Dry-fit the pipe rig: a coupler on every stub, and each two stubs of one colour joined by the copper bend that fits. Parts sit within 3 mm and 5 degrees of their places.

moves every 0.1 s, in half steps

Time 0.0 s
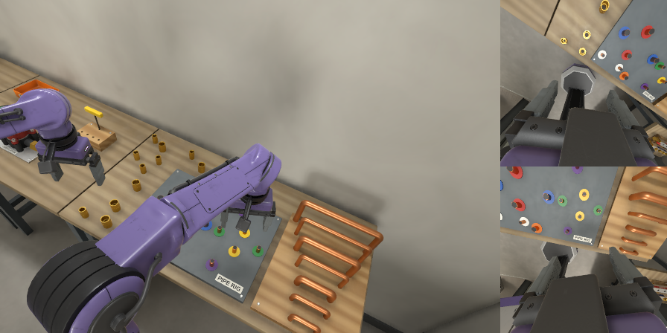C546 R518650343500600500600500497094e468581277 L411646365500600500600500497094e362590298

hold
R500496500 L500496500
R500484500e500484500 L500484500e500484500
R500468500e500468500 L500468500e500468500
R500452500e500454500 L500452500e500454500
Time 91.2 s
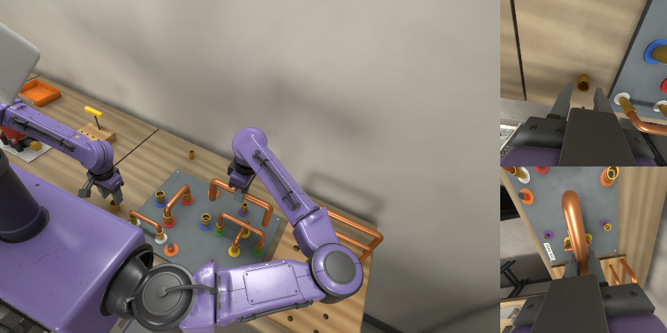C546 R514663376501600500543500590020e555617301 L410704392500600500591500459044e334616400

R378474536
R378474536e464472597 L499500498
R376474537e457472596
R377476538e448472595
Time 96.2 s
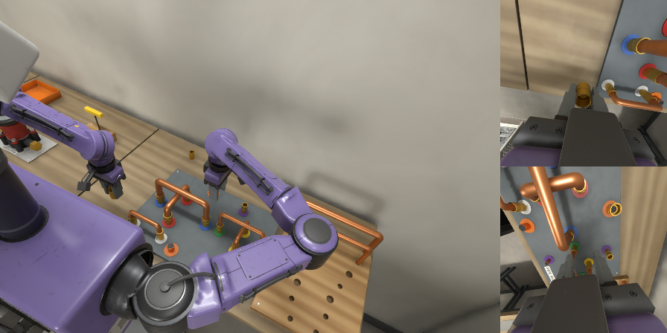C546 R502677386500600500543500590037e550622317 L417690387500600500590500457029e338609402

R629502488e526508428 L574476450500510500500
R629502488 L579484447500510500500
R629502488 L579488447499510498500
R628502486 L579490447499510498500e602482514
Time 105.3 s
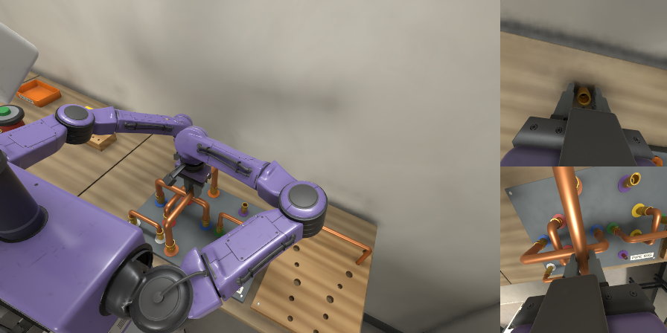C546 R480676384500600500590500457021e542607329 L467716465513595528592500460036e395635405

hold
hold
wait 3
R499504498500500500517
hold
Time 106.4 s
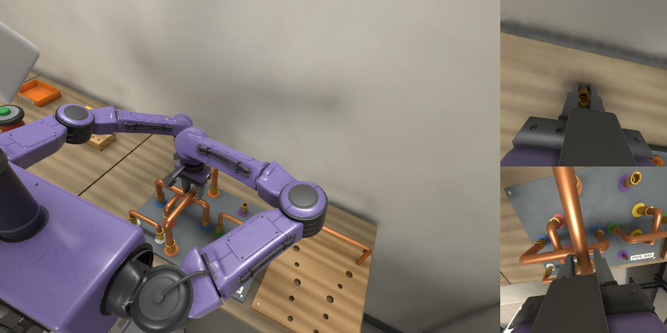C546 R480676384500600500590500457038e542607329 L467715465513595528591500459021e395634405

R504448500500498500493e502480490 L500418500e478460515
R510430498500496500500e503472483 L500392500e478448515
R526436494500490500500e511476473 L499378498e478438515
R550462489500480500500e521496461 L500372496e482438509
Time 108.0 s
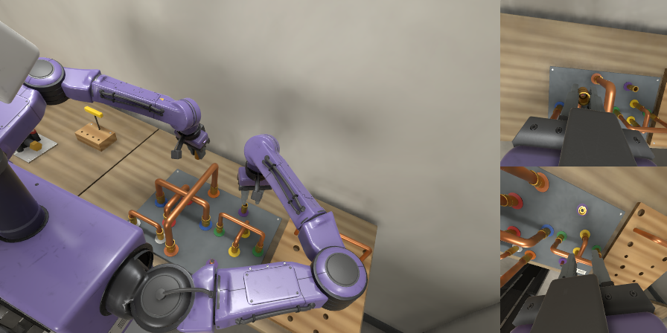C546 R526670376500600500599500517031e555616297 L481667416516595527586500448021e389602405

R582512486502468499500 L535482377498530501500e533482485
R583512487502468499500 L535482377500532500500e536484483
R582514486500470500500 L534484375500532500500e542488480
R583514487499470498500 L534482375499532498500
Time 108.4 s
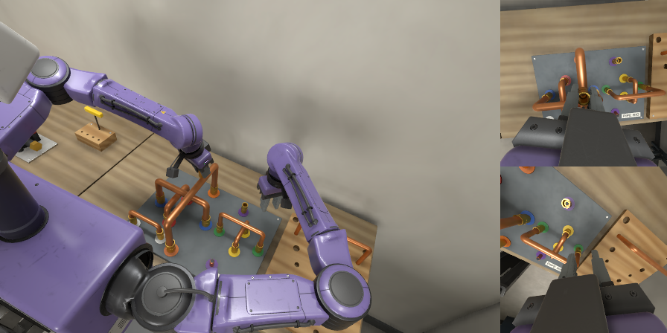C546 R542672373500600500593500536031e556618291 L487663393521595523574501433021e396599402

R582514486499470498500 L535482377499532498500
R582512486500468500500 L533482378500534500500e551490472
R582512486500468500500 L532482376498534501500e553492468
R582514486502468499500 L534482375498534501500e556496465
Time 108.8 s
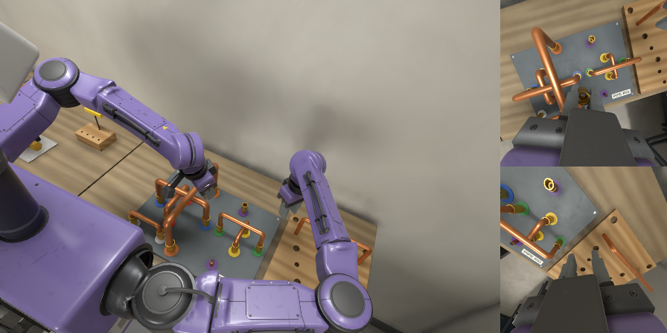C546 R557675371499600500584501554031e556620287 L493660371525595518558501419021e405596397

R583514487501468497500 L535490377500532500500e559500461
R582512486501468497500 L531506379500532500500e561510460
R580512487500468500500 L526534397499526498500e554520465
R582512486500470500500 L520572426499520498500e546538476
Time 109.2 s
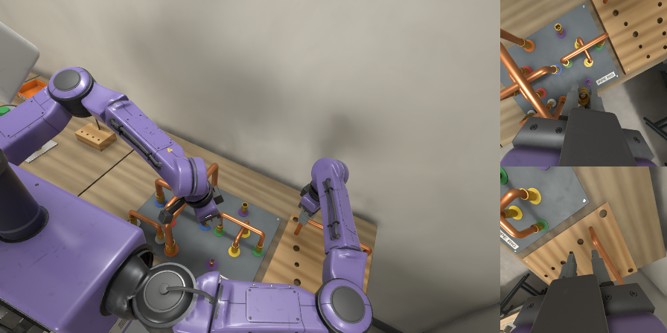C546 R574678368500600500570500572031e556621286 L500662347528595513540501408021e418599388

R581514488500470500500 L511602457499512498500e536550487
R581514488499468498500 L505620482e527560496
R581514488501468497500 L500626496e521562499
R578512487501470497500 L498628501e521568497
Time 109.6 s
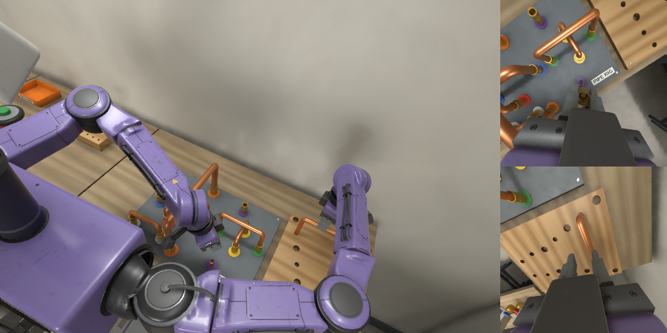C546 R587680366500600500556500583031e556622288 L501681343529595511536500407021e422607388

R569510487500474500500 L496616502e514558498
R554508492500478500500 L497598504e514550493
R535506494499486498500 L497568504e507534497
R517502499501492497500
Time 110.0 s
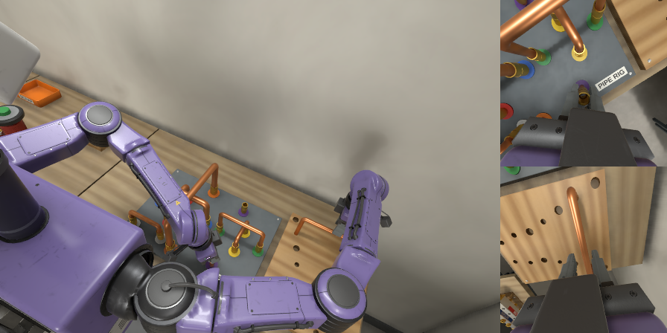C546 R598682364499600500544501590031e556623291 L501700343529595511536500407021e424617387

L498510501
hold
hold
hold
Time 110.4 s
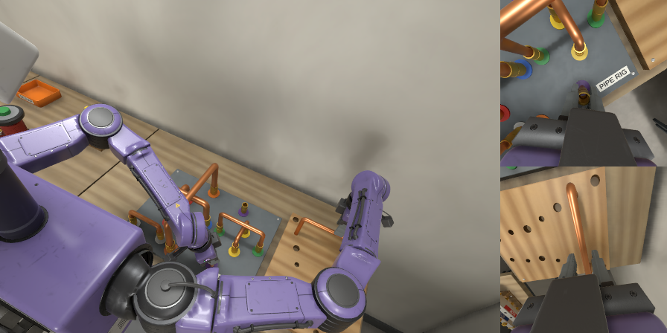C546 R599682364500600500543500590031e556623291 L501701343529595511536500407021e425618387

R500514500 L501506502
R499530498 L501514502
R499542498 L500524500
R499542498 L500528500
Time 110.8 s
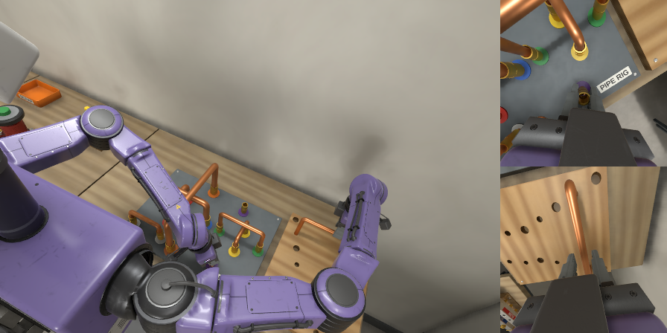C546 R599686364500600500543500590031e556624291 L501704344529595511536500407021e425619386

R500540500e498506501 L500530500e502528499
R500534500e500514504 L500530500e496536502
R500522500 L497520499
hold
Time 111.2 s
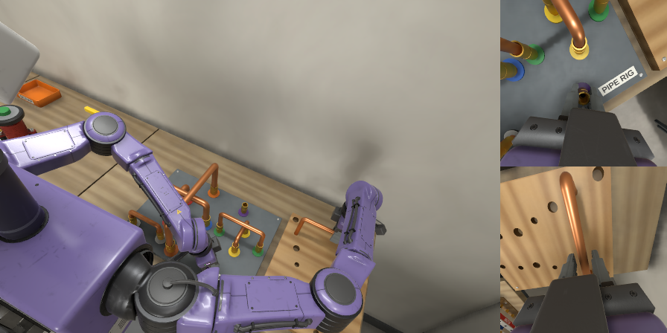C546 R599693364500600500543500590031e556626292 L501708343530595511536500407021e425624386

hold
R500500500500502500469
L498506501
hold
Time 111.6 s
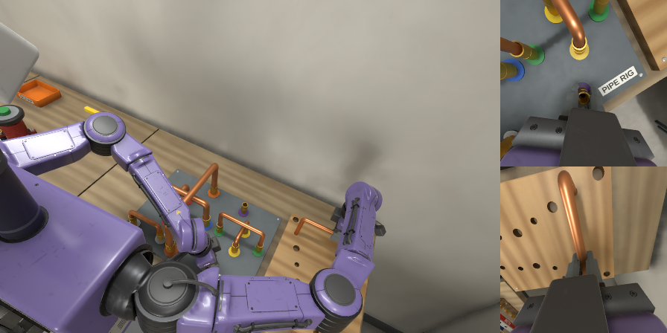C546 R599693363500600500543500590013e556626292 L501708343530595512536500407021e425624386

hold
hold
hold
L498506501499500503515
hold
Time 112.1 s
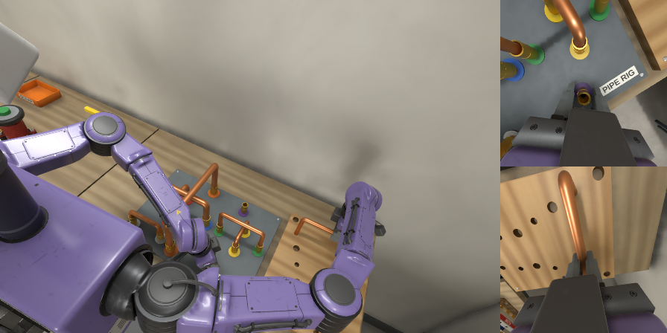C546 R599693363500600500544500590013e556626292 L501709344529595511536500407036e425624386

hold
hold
R500486500 L499482498
R500462500 L500450500
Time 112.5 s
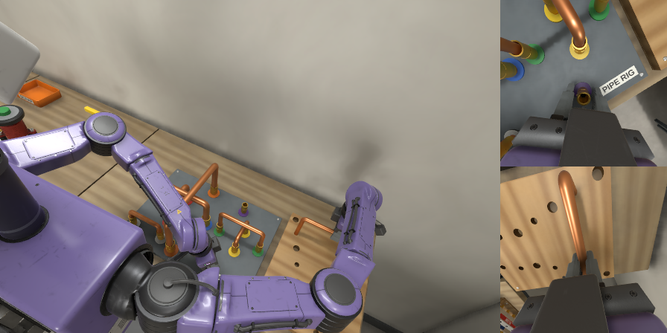C546 R599692363500600500544500590013e556626292 L501707343528595511536500407036e425624386

R492436502500502500500e502490495 L500416500e490454511
R480420500500508500500e500480487 L498390501e484444512
R461428501500518500500 L497374499e483438510
R442450503500530500500 L498370501e483434506
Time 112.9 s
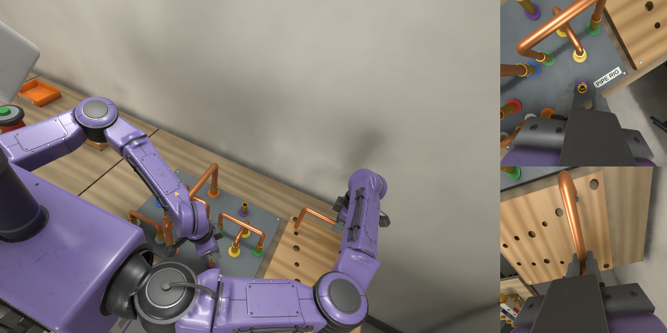C546 R595679364501600500550499587013e556623289 L501687344529595511536500407036e423614388

R429474505500538500500 L493370503e478432506
R423490505499540503500 L484374512e469434510
R420496505499540503500 L462394531499500503500e452446525
R418496505499540503500 L435428555498500505500e430464544
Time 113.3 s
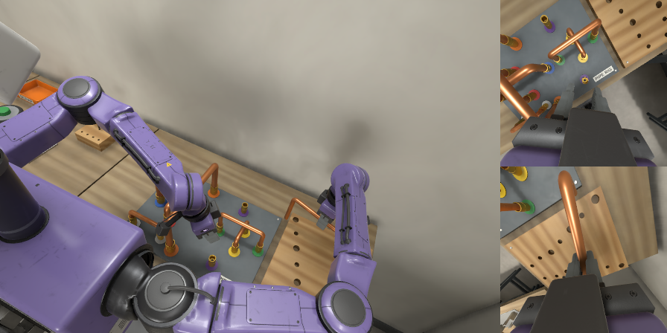C546 R581677365500600500570500571013e556621285 L497666347528595511536500407036e417602391

R418496505500542500500 L411466573495500509500e412484557
R417496506500542500500 L399496581496500511500e400500560
R417496506500540500500 L396512585496500511500e396510556
R420496505498540501500 L395520583497500512500e391514550
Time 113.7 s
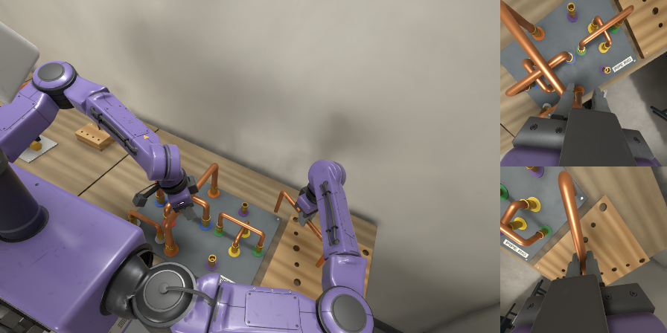C546 R566676366501600500586499551013e556621282 L479664361523597508536499407036e399601401

R422496504501540502500 L394520585497498512500e387518542
R420496505501540502500 L394522584497498512500e383520533
R420494505501542502500 L394520584496500511500e381522523
R418496504498542501500 L394522584496500511500e381526514
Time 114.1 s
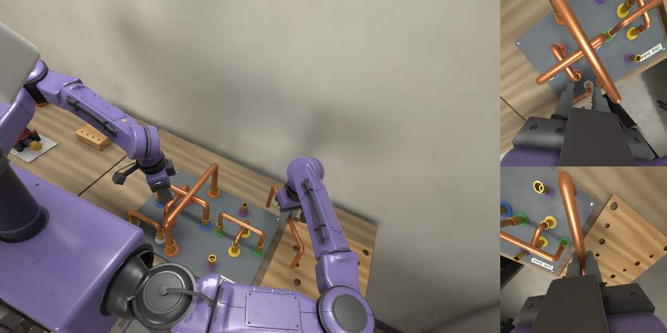C546 R552676367500600500597500526013e556620282 L460667377517598506536500407036e378604408

R420494505498540501500 L394520585496500511500e383528505
R420496505500540500500 L395522583497498512500e386526497
R420496505500540500500 L395520583497500512500e388524487
R422496504500542500500 L395520583497500512500e393526480
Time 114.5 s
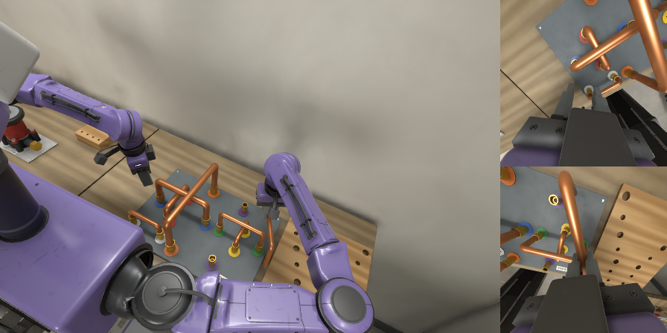C546 R537675367501600500600499500013e556619285 L442671392511599504536500407036e356609408

R422494504501542502500 L394520584496500511500
R420494505501540502500 L394520584496498511500
R420496505501540502500 L394520584496498511500
R420496505500540500500 L394520584497500512500e425522463
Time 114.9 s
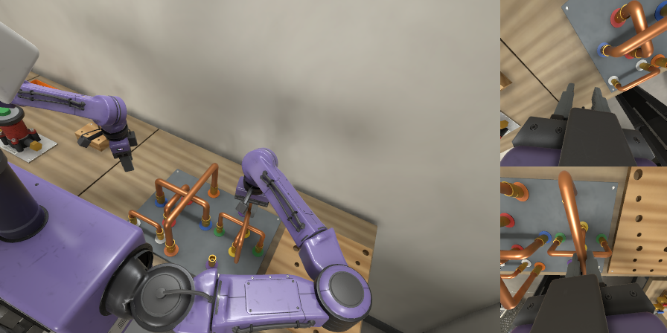C546 R521674368500600500596500471013e556617292 L420674409505600501536500407036e334614400

R429496505500538500500 L402518577496500511500
R442496503500530500500 L418518565496500511500
R461498503501520502500 L442512545
R480498500501510502500 L469508523
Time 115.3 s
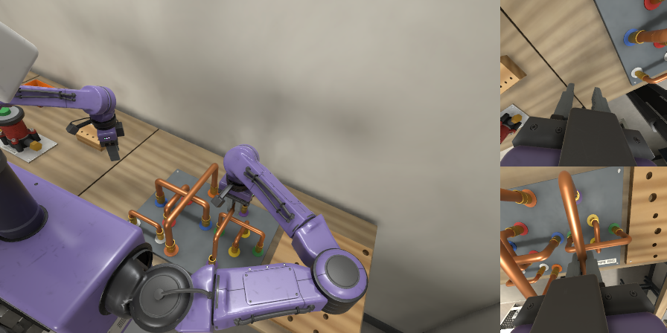C546 R512674369500600500591500458013e555615297 L409676418501600499536499407036e328616397

hold
hold
hold
hold
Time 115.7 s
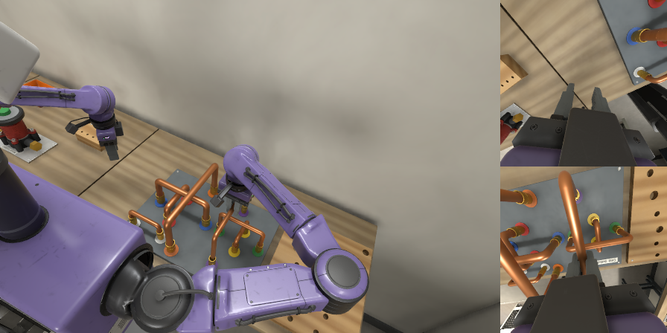C546 R512674369500600500590500457013e555615297 L408677418500600500536500407036e328616396

R497508499
R496516497
R498524496e502516499
R499530498
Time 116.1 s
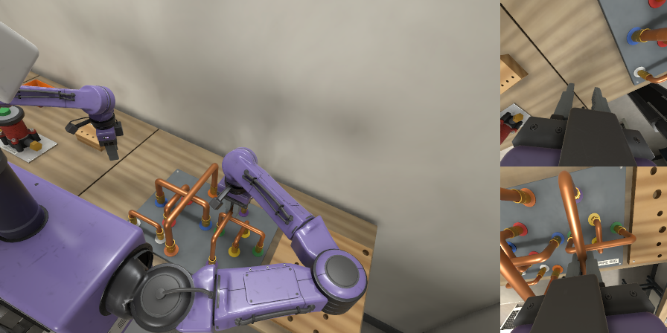C546 R512678369500600500590500457013e556617297 L408677418500600500536500407036e328616396

R502534499
R500532500 L500500500
R500520500
R500508500
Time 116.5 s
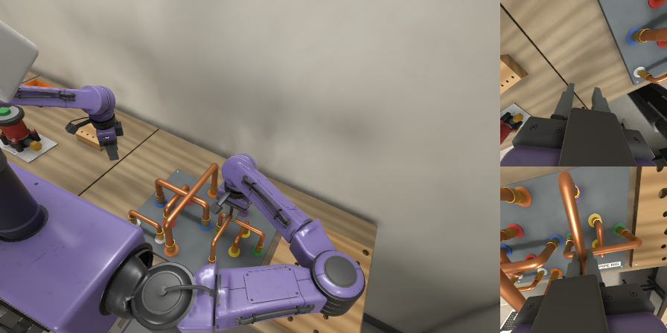C546 R512681369500600500590500457013e556618297 L408677418500600500536500407036e328616396

hold
hold
R500506500500500500518
hold
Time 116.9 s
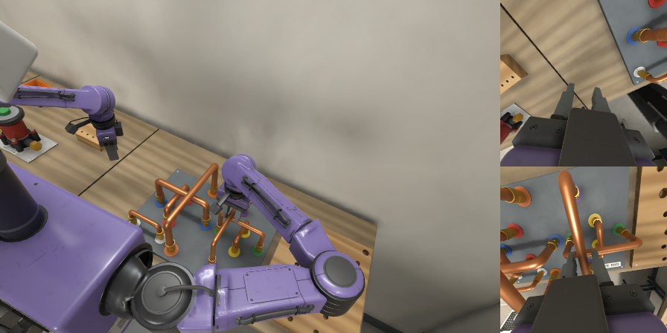C546 R512682369500600500590500457031e556619297 L408677418500600500536500407036e328616396

hold
hold
R499492498
R499466498
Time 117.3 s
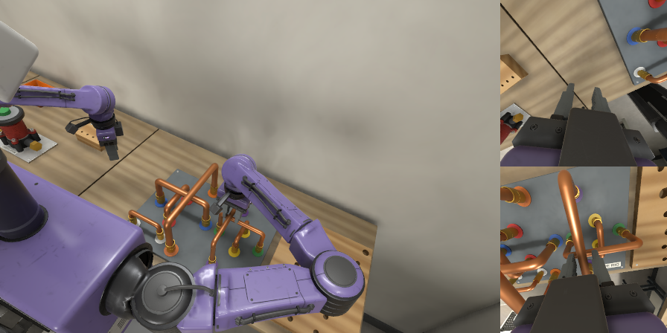C546 R512682369500600500590500457031e556619297 L408677418500600500536500407036e328616396

R504434498
R516404492
R536394483e501476464
R567414468
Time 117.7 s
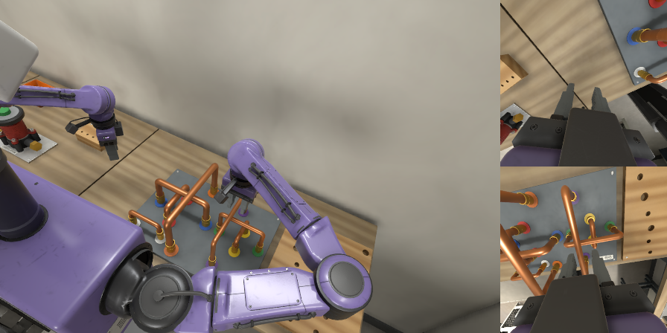C546 R516665367500600501590500457031e556614294 L408677419500600500536500407036e328616396

R596444455
R614474446
R618490444497500499500
R603498451
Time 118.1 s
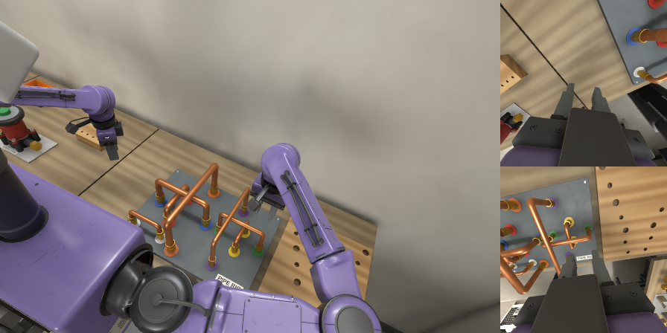C546 R536660358500600501590501457031e555616278 L409677418500600500536500407036e328616396

R583500461
R549500477
R522500490
R505502497
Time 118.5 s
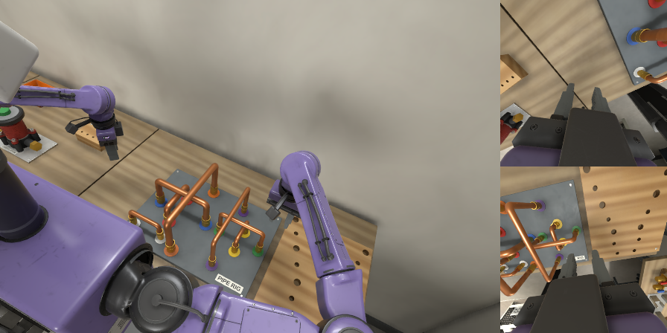C546 R544660354500600500590500457031e554618271 L408677418500600500536500407036e328616396

hold
hold
hold
hold
